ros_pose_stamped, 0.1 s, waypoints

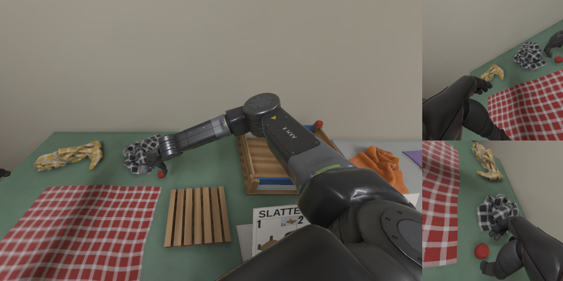R 519 6 55, 0 0 -100, 87 50 0, 52, tips 15 13 124, 23 80 125, 6 80 125, -10 40 66, -22 39 60. L 401 339 313, 0 0 -100, -98 17 0, 96, tips 15 12 123, 21 -106 124, 4 -106 125, -13 -107 122, -28 -104 102. Base. Head -25 45. Camera 66 -32 626, 64 -30 -71, -42 -91 0
right_pose: {position: {x: 0.5185, y: 0.0058, z: 0.0554}, orientation: {x: -0.501, y: -0.865, z: 0.001, w: 0.001}}
right_gripper: {position: 0.0520}
right_thumb: {thumb_x: 0.0154, thumb_y: 0.0133, thumb_z: 0.1244}
right_index: {index_x: 0.0233, index_y: 0.0802, index_z: 0.1253}
right_middle: {middle_x: 0.0065, middle_y: 0.0804, middle_z: 0.1253}
right_ring: {ring_x: -0.0097, ring_y: 0.0403, ring_z: 0.0662}
right_little: {little_x: -0.0217, little_y: 0.0387, little_z: 0.0599}
left_pose: {position: {x: 0.4009, y: 0.3391, z: 0.3131}, orientation: {x: -0.642, y: 0.766, z: -0.001, w: 0.002}}
left_gripper: {position: 0.0960}
left_thumb: {thumb_x: 0.0151, thumb_y: 0.0120, thumb_z: 0.1231}
left_index: {index_x: 0.0211, index_y: -0.1057, index_z: 0.1242}
left_middle: {middle_x: 0.0040, middle_y: -0.1062, middle_z: 0.1253}
left_ring: {ring_x: -0.0125, ring_y: -0.1069, ring_z: 0.1216}
left_little: {little_x: -0.0281, little_y: -0.1044, little_z: 0.1022}
base: {forward: 0.0000, left: 0.0000, turn_left: 0.000}
head: {pan: -0.438, tilt: 0.784}

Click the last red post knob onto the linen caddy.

right_pose: {position: {x: 0.5191, y: 0.0057, z: 0.0525}, orientation: {x: -0.507, y: -0.862, z: 0.002, w: 0.003}}
right_gripper: {position: 0.0513}
right_thumb: {thumb_x: 0.0155, thumb_y: 0.0134, thumb_z: 0.1244}
right_index: {index_x: 0.0232, index_y: 0.0802, index_z: 0.1253}
right_middle: {middle_x: 0.0064, middle_y: 0.0803, middle_z: 0.1255}
right_ring: {ring_x: -0.0098, ring_y: 0.0403, ring_z: 0.0663}
right_little: {little_x: -0.0215, little_y: 0.0387, little_z: 0.0600}
left_pose: {position: {x: 0.4008, y: 0.3388, z: 0.3132}, orientation: {x: -0.644, y: 0.765, z: -0.002, w: 0.003}}
base: {forward: -0.0002, left: -0.0003, turn_left: 0.000}
head: {pan: -0.439, tilt: 0.794}
